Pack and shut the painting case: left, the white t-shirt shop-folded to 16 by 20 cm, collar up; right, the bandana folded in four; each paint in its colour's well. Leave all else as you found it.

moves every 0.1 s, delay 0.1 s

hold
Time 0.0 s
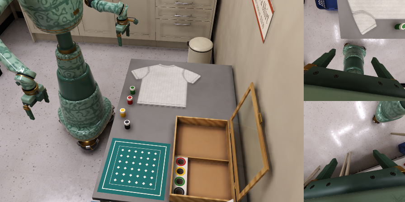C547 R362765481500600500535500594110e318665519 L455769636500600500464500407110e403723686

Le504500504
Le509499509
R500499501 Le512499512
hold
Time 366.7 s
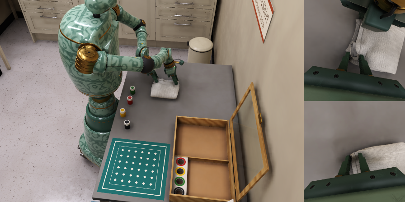C547 R540819591537591480485485402025e491742540 L508820595543588481492483402029e478767677

R500502496500501501495 L500501496500500500494
R500502495 L500501496
R500503496500500500494 L500501497500500500493
R500503496 L500501496
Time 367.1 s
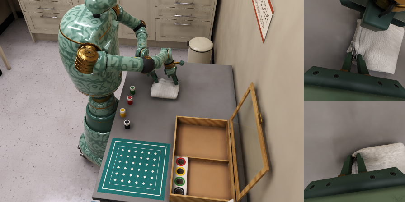C547 R540819589536591479484484403016e491742539 L508820593543588481492483402017e478768676

R499503496500500500495 L500502496500500500495
R499503495 L500502497
R500503496 L500502497
R500503497
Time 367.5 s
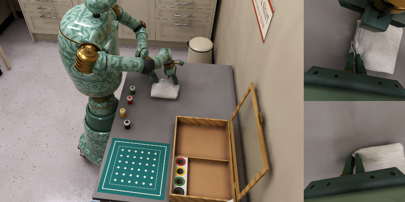C547 R540819588537591479484484403009e492742538 L508820592543588481492483402008e479768674

L500501499
hold
L500502499
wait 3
L500502500
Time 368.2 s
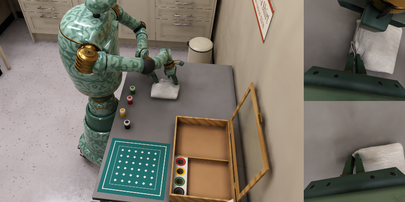C547 R540819588537591479484484403008e492742538 L508820591543588481492483402008e479769674

hold
hold
hold
hold
L500503500
hold
L500502500
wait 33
L500503500
hold
hold
L500502500
hold
hold
hold
R500501498 L500499499
R500497497 L500496498
R500492496 L499490497
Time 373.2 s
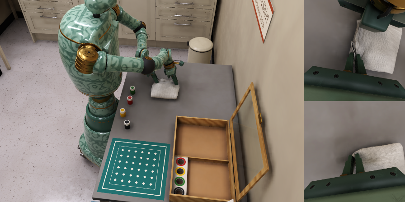C547 R540819588537591479484484403008e492742537 L508820591543588481492483402008e479769674

R500487497 L499485497
R500484497 L499484497
R499484497 L498484497
R499484497 L499484497
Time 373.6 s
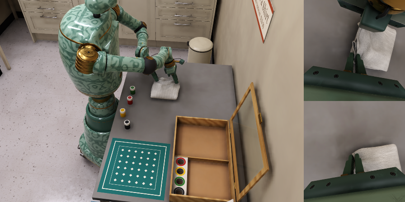C547 R540814587536591479484484403007e494739534 L508814590543588481492483402008e480768673

R499484497 L499483497
R499484498 L499483497
R499484498 L499484497
R500487498 L499488498
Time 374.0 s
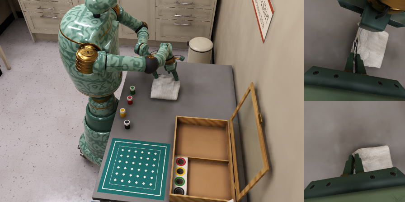C547 R540807586537591479484484403007e496735531 L508807589543588481492483402008e482768671

R500492499 L499492499e505497498
R500496499 L499496499
hold
hold
